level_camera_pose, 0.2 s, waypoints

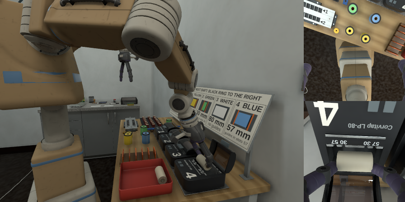R 187 286 454, 39 92 7, -19 0 98, 47, tips 0 -32 146, 0 31 146. L -150 4 783, 0 100 0, 55 0 -84, 126, tips 0 75 146, 0 -74 147. Base. Camera 367, 0 16 99, 100 1 0
R547572363539592507481500598047t500500500i500500500 L463501446500600500555500416126t500500500i500500500 B500500500

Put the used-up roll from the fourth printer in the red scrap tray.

R535569363531595506481500598032t500510498i500484497
